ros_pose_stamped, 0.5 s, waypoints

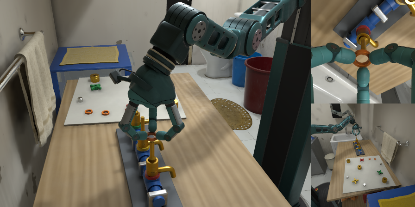R 709 173 163, 0 0 -100, -100 5 0, 22, tips 0 -21 135, 16 9 135, -16 9 136. Base. Camera 968 602 504, -47 -75 -46, -85 53 0
pose: {position: {x: 0.7090, y: 0.1725, z: 0.1634}, orientation: {x: 0.690, y: -0.723, z: 0.001, w: 0.002}}
gripper: {position: 0.0217}
thumb: {thumb_x: 0.0000, thumb_y: -0.0207, thumb_z: 0.1354}
index: {index_x: 0.0160, index_y: 0.0092, index_z: 0.1355}
middle: {middle_x: -0.0158, middle_y: 0.0091, middle_z: 0.1355}
base: {forward: 0.0000, left: 0.0000, turn_left: 0.000}

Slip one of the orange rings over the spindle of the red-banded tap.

pose: {position: {x: 0.7076, y: 0.1704, z: 0.1548}, orientation: {x: 0.690, y: -0.724, z: 0.001, w: 0.001}}
gripper: {position: 0.0067}
thumb: {thumb_x: 0.0000, thumb_y: 0.0029, thumb_z: 0.1159}
index: {index_x: -0.0130, index_y: -0.0098, index_z: 0.1033}
middle: {middle_x: 0.0127, middle_y: -0.0099, middle_z: 0.1024}
base: {forward: -0.0002, left: 0.0000, turn_left: 0.000}
